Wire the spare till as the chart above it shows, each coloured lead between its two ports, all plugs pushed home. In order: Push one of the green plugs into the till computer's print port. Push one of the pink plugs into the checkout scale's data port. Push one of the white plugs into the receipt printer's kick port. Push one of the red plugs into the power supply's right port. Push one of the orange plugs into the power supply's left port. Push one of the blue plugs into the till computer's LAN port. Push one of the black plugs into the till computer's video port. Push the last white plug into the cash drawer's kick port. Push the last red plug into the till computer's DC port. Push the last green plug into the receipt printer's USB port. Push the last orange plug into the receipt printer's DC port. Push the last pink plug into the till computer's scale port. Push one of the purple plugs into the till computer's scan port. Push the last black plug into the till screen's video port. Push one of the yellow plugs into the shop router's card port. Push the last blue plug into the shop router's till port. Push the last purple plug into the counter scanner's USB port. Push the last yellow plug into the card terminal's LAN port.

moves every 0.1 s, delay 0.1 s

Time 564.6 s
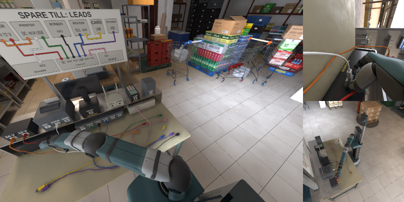C542 R321678338462566565412495454020t515522624i515572625m506543574e443606298 E472542

R501498499
R503495496
R506492493499500500500i500499500
R507489491
R509487489500499500500
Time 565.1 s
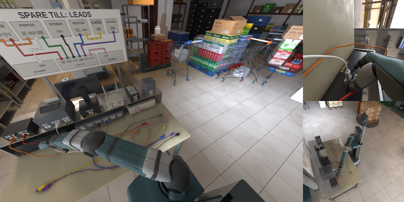C542 R323676336462567564412495453017t515525624i515570626m506543574e444602297 E472542

R511484487500499500500
R512484486499499500500
R511486488
R507490492
R503495497
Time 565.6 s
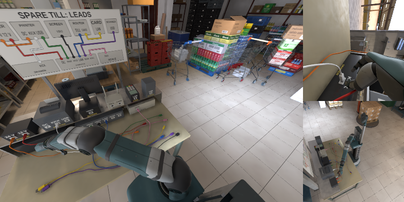C542 R328668330461567563413494452017t515525624i515569626m506543574e447588294 E472542

hold
R500500500500500500500
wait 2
R497509502501499499500t500505500i500494500
R494517504502499499500
R494520505502499499500t500505500
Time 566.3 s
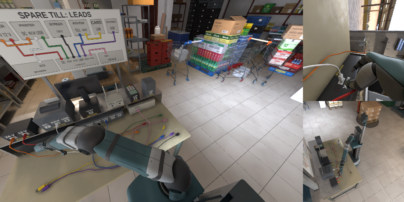C542 R328669329461567563413495451015t515525624i515568626m506543574e447588294 E472542

R495517504502499499500t501507498i501492498m500500499
R496513503t500499500i500498500m500501500
R497510503501500499500t500499500i500501500
R498508502t499498501m500500501
R498506501501500500500
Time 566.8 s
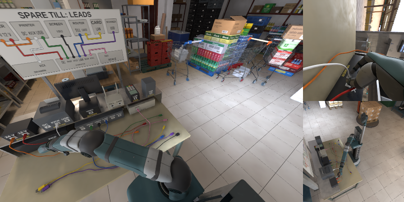C542 R326677332461566565413498450007t515530624i516562625m506544574e444597295 E472542

hold
hold
R500499500500500500500
hold
Rt500506500i500496500
hold
